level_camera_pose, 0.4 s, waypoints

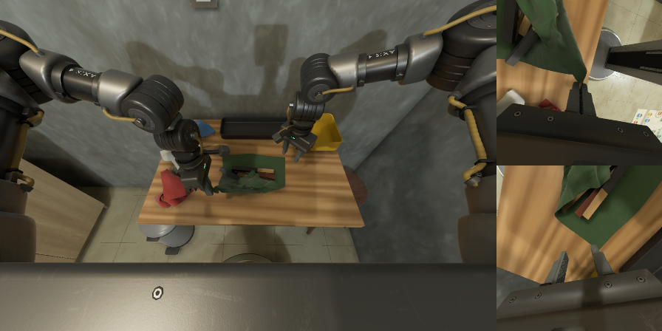R 156 485 386, 0 100 0, -69 0 72, 44. L -119 470 234, 17 97 -17, -2 -17 -99, 2. Base. Head 0 55. Camera 602, 0 82 57, 100 0 0
R539621347500600500431500572044 L470617308517597483498483401002 B500500500 E500500

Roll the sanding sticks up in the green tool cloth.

L470624301517597482498482402006
